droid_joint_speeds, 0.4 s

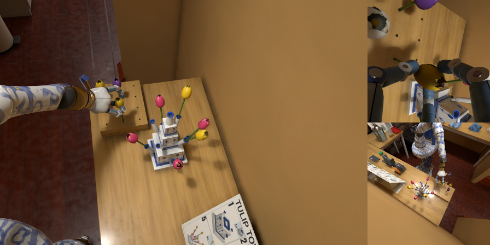R joints -68 46 -8 92 -70 17 142, 445 537 948, 58 34 -74, 81 -33 48, 31, tips 0 -25 146, 20 11 147, -21 11 147. Torso joints 583. Base. Camera 477 -59 1794, 19 48 -86, 97 -22 9

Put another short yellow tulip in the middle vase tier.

[0.33, -0.33, 0.40, -0.01, 0.34, 0.32, -0.89, 0.88, 0.000, 0.000, 0.000, 0.000, 0.000, 0.000, 0.000, 0.000, 0.000, 0.000, 0.000, 0.000, 0.000]
